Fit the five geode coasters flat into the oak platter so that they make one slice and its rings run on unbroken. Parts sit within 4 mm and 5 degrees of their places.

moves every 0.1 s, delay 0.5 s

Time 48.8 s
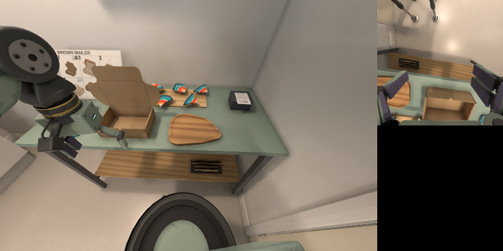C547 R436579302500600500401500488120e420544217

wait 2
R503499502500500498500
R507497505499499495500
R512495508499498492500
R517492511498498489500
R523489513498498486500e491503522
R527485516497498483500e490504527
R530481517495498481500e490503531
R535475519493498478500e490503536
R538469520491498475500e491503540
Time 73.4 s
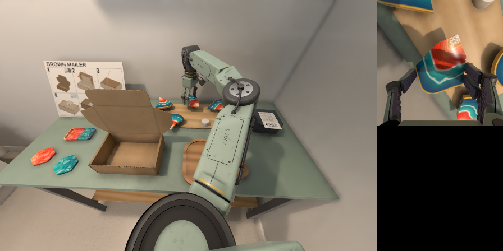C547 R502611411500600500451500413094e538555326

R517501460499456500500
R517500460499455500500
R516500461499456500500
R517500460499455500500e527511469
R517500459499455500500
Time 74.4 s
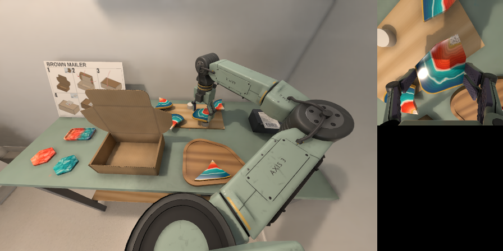C547 R518610371500600501585501447094e571557295

R517500460499456500500e513505460
R517500460499455499500e510500458
R517500460499455500500e508500456
R517500460499455500500e506501454
R516502461499456500500e504506456
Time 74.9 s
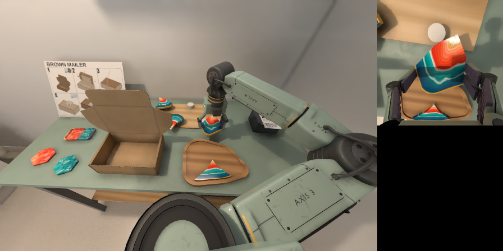C547 R527610350500600501597500525094e581563276

R516505462499457500500e501502453
R515515464499460500500e500509454
R513523470499466500500e500519462
R508521481499478500500
R504514490499488500500
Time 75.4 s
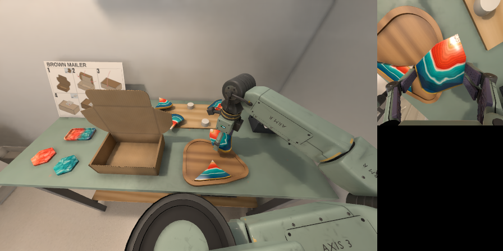C547 R537611327500600501540499591094e585564252

R501506496
R500502499
hold
hold
hold
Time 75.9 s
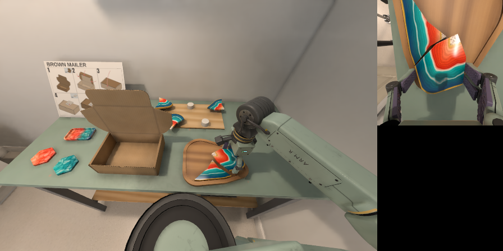C547 R542620314500600500490500600094e585572235

R502501501501500499500
R503503502
R501504502
R500505501500501500500
R498504499500500500500
R497502498
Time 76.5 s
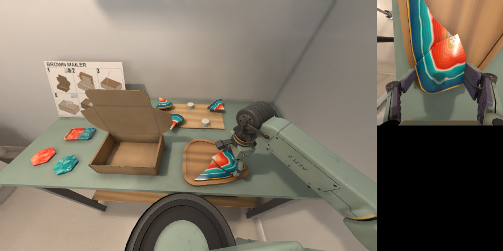C547 R542620314500600500490500599094e585572235

R498502498
R500503499
R501503498499499500500
R502502498499498500500
R502502498
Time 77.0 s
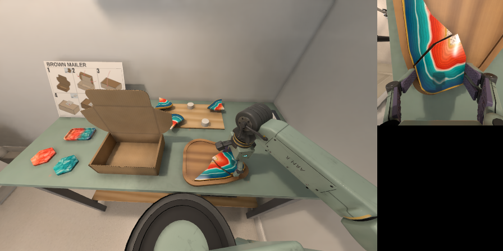C547 R542622314501600501489499599094e585573235

hold
hold
hold
hold
hold
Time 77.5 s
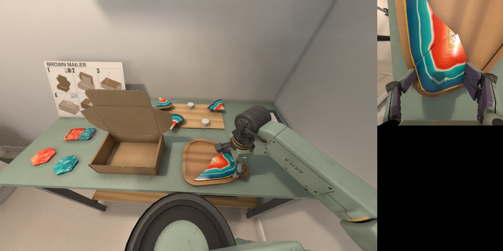C547 R543624313501600500488500599094e585574234

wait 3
R500500500500500500510
R500500499500500500509
hold
hold
R500499500
R500495500
R500491500
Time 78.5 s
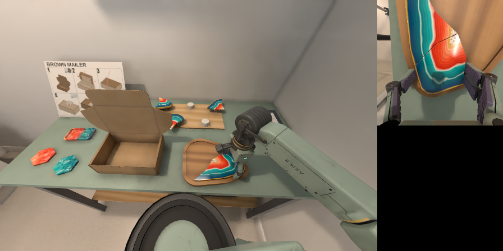C547 R543624313501600500488500599098e585574234

R500489501
R500484503501499500500
R500473509501498499500
R501465520504496497500e498472516
R501465537509492494500e498470523
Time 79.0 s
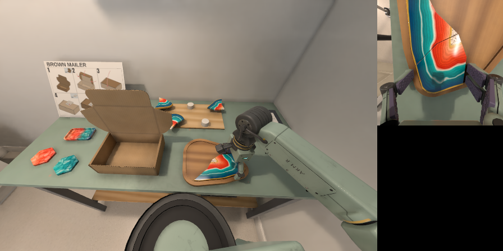C547 R543623313501600500488500599103e585573234

R501472551516488490497
R501484560524486485500
R502493564530486482500
R502497565533486481500
R501498565529486482500
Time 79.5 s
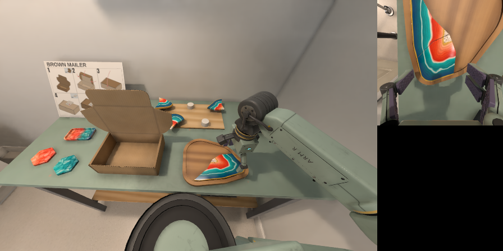C547 R543608321505600507481494598103e584563240

R499498564519486486500
R499499562506487492500
R500501562491487498500
R501502558480488502500e485490563
R500502553475488504500e478492569
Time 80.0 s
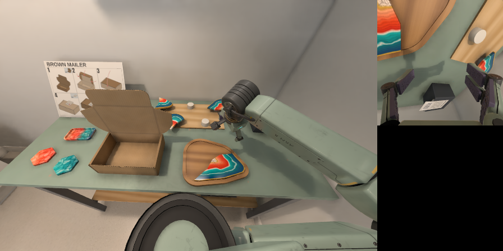C547 R544603354526580554452462579100e585564251

R499503548474489505500
R499506543475490506500
R499512535476492506500
R500516530478493506500
R499515522483494505500
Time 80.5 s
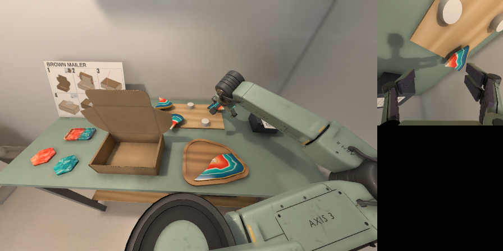C547 R544603383518586548435474571100e579561280

R499513513489496503500
R500508505495499501500
hold
hold
hold
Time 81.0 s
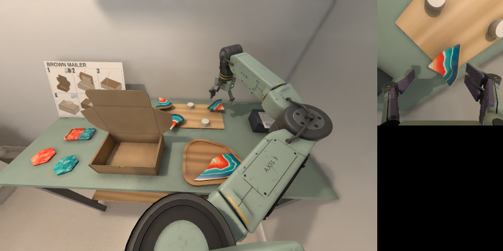C547 R544608402502600507425496566100e559562312

R501504500
R501508501500500499500
R501512501
R501514500
R501513500500501500500
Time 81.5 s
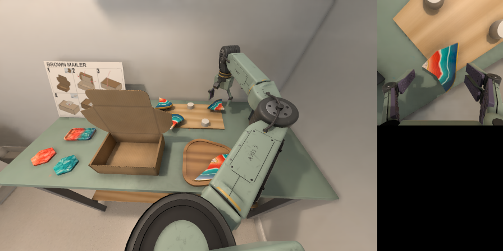C547 R544611404500600500424499565100e556563316

R500509500
R500505500
R500503500500500500477
hold
hold
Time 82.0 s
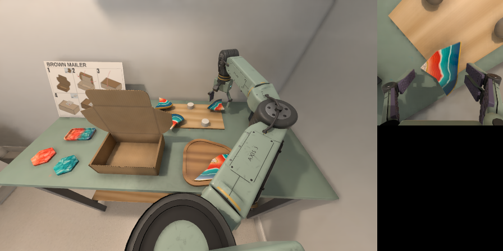C547 R544616405501600500424500565100e557566316

hold
hold
hold
hold
hold
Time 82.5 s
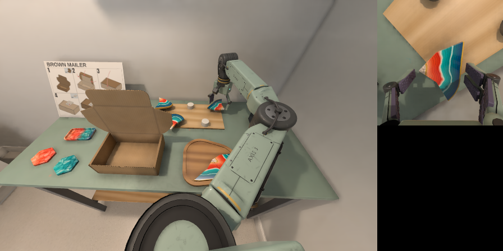C547 R544618405500600500424500565093e557567316

R500499500500500500490
R500498500
R500496500
R500492500
R500489499
R499484496500501500500
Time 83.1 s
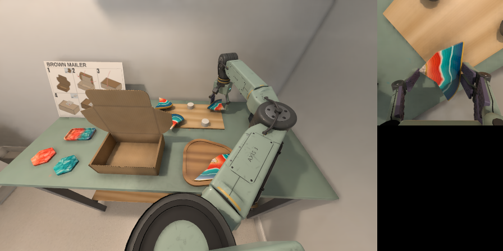C547 R544618405500600500424500565084e557567316

R498481490500504500500
R495485476500511500500
R491494461500518500500
R489499448500523500500
R487500441499526501500
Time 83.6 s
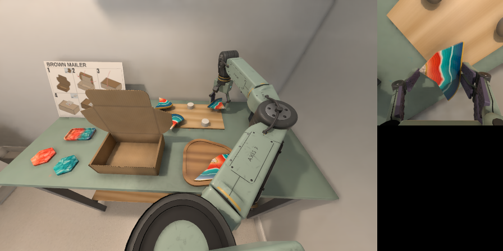C547 R544614404501600500425500566084e557564315

R487500437499528502500
R486500437499528502500
R486501435499529501500
R486501437499528501500
R486503438499528501500
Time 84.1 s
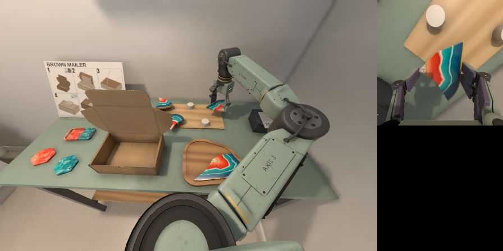C547 R540610386502600502446500584084e570560298

R486506437499528501500
R488515443498525501500
R490523452499522501500
R493522469499515501500
R496515483499508501500
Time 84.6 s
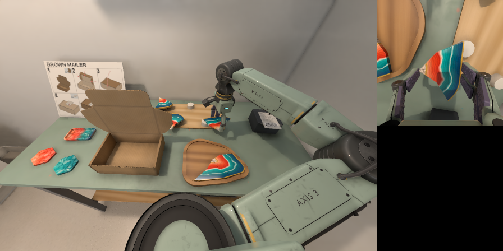C547 R533610353501600502494498600084e580556273

R498507494
R499502498
hold
hold
hold
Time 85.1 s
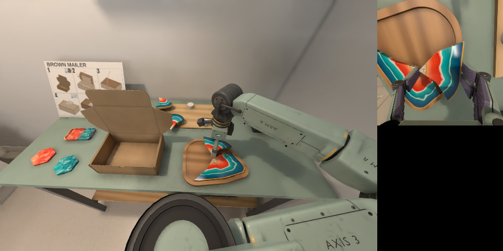C547 R527619329501600501531499595084e583556258

R500501500
R501503500500501501500
R501504500
R500504500
R500503498
R500502497
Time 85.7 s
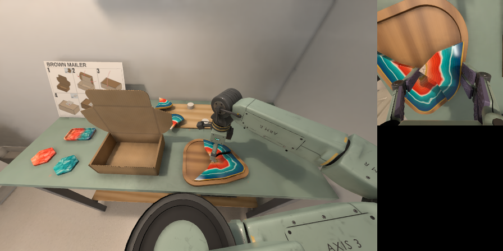C547 R527620328501600500532500595084e583556258

R501501498497501501500
R501501500495501502500
R501502501496501501500
R502502500
R502501500
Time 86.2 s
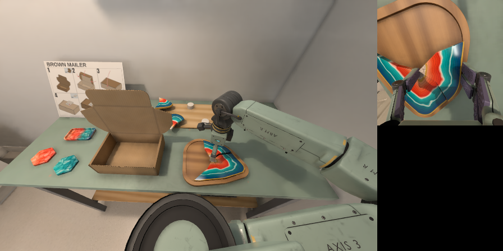C547 R527622328500600500533500594084e583557257

R501501500
hold
hold
R500501500500500500510
R500501500500500500509
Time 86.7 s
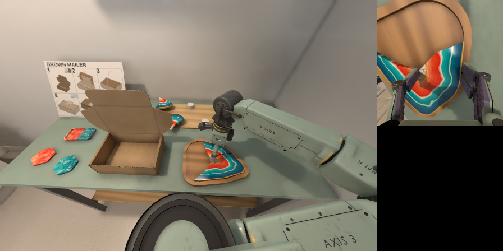C547 R528623328498600495534505594084e583558258

hold
hold
R500499500
R500496500
R500492500
R500490500
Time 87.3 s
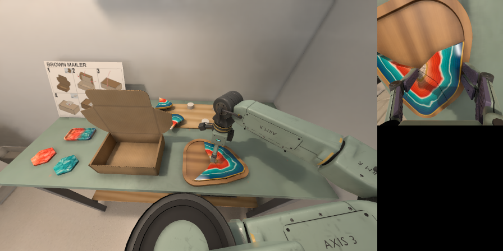C547 R528623328498600495534505594093e583558258

R500486501500500500508
R501477509503502499500
R501468521507504498515
R499470538517507495500
R497477554528510493511
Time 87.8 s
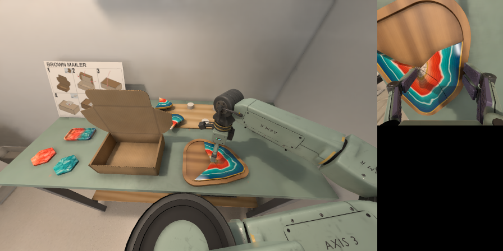C547 R528620328498600495534505594093e583557258

R492487560537512493500
R486494559542512495509e500502507
R476497553539511501500e501511517
R468498545530509508500e501518527
R460499537514509514500
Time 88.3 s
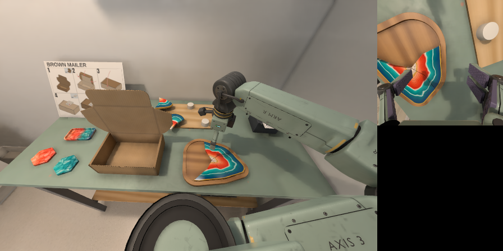C547 R528607343506598519543481588111e580550261

R455501529498509517500
R448503520481510517500
R441505512468511516500
R439510503461510511500
R444517497462509505500
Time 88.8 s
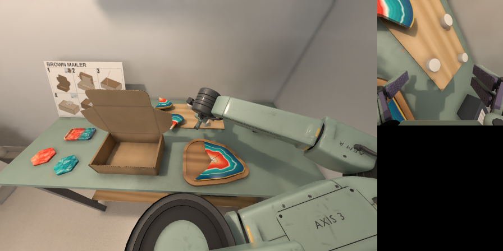C547 R513605370509577563564447555120e579554273

R461517495472507501500
R477513496483504500500
R492507498
R498503499498500500500
hold
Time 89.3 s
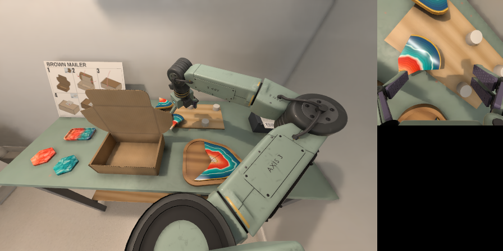C547 R484610374499600510582495557120e558553309

hold
R501503500501500500500
R501506500
R501510500
R500512500
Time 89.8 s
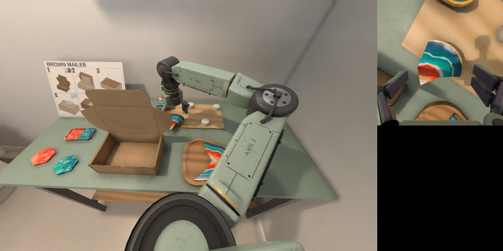C547 R480613373500600499583500556120e551555317

R500512500
R500509500
R500505500
R500502500501501500477
R500501500
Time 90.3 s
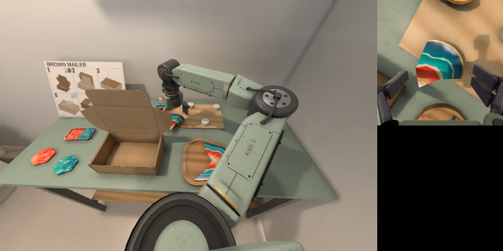C547 R481617373500600500583500556120e552556317

R501501500500500500500
R501500500
R500500500
hold
hold
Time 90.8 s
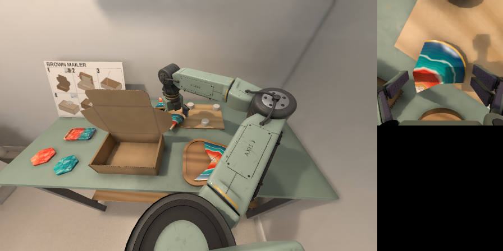C547 R481619373500600501583499555110e552557317

R500498500
R500496500500500500490
R500492500
R501489499
R505484498500498500500
R511480496500494500500
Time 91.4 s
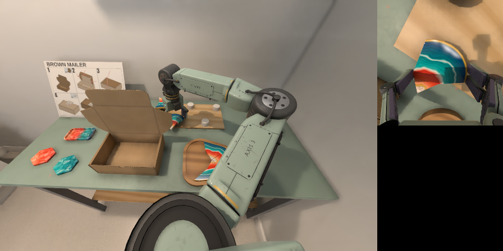C547 R481619373500600501583500555104e552557317

R527485489500486500500
R542494479500478500500
R550499468499472500500
R549500458499467499500e541514453
R542502448499465499500
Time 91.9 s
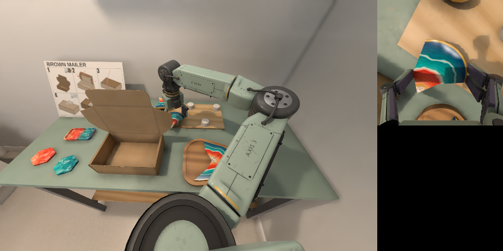C547 R483613372500600501581500559103e553554315

R532506442499466499500
R520515441499469499500
R511523447498474500500
R504522463498482500500
R501516479499490500500
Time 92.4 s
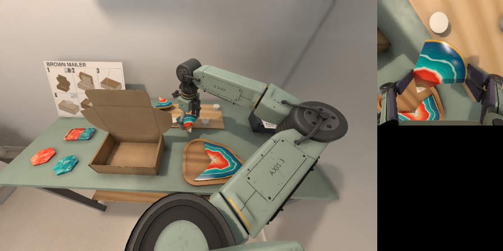C547 R504611357500600502547499588103e573559293

R499508492
hold
hold
R500499500
hold
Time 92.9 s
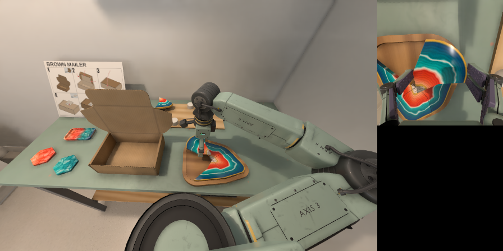C547 R512619332500600501503499600103e582568275

R500501499
R500503499
R500505499
R500505499
R502504499
R503502500
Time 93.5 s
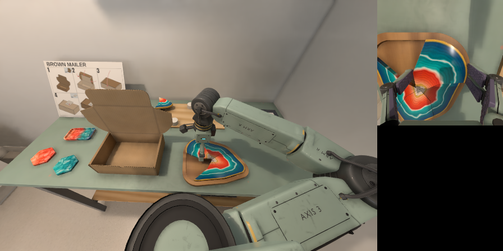C547 R511621330500600501501499600103e582568274

R502503500503500499500
R501504500505500498500
R500503500501500499500
R500502502497500502500
R500502502496500502500
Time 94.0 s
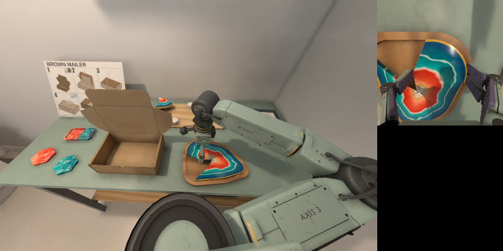C547 R512623330500600501502499600103e583570273

R501502501
hold
hold
R500501500500500500510
R500501500500500500509
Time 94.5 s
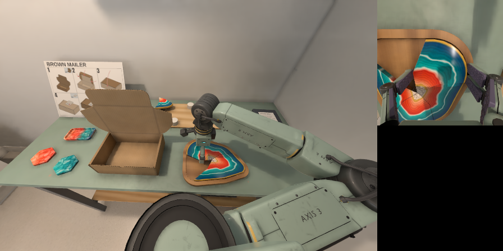C547 R512625330500600501502499600103e583571273

hold
hold
R500498500
R500494500
R500490500
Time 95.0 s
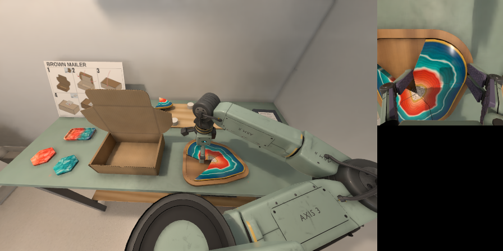C547 R512625330500600501502499600107e583571273

R500489500
R502482505501499500497
R505471514502497499500
R509464531508492497496
R513465550517485495500
